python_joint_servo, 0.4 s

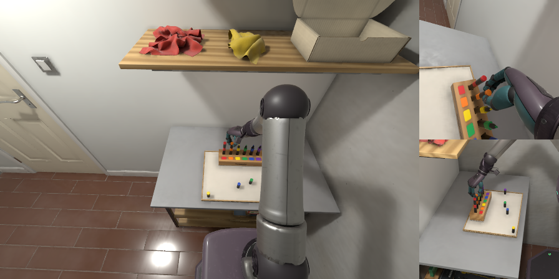R joints 0 48 -7 93 -107 -34 70, 611 50 156, 1 0 -100, 71 71 0, 8, tips 15 34 124, 24 57 125, 6 57 125, -10 43 56, -22 42 51. Torso joints 786. Base. Camera 20 156 868, 65 2 -76, 3 -100 0
arm.servo_j([-0.001, 0.841, -0.122, 1.623, -1.875, -0.589, 1.224])
arm.gripper.move(0.008)
arm.move_thumb(0.015, 0.034, 0.124)
arm.move_index(0.024, 0.057, 0.125)
arm.move_middle(0.006, 0.057, 0.125)
arm.move_ring(-0.010, 0.043, 0.056)
arm.move_little(-0.022, 0.042, 0.051)
torso.move(0.786)
base.move(0.000, 0.000, 0.000)

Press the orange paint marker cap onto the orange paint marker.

arm.servo_j([-0.008, 0.829, -0.131, 1.626, -1.889, -0.598, 1.242])
arm.gripper.move(0.000)
arm.move_thumb(0.016, 0.051, 0.118)
arm.move_index(0.022, 0.050, 0.122)
arm.move_middle(0.006, 0.048, 0.121)
arm.move_little(-0.021, 0.042, 0.051)
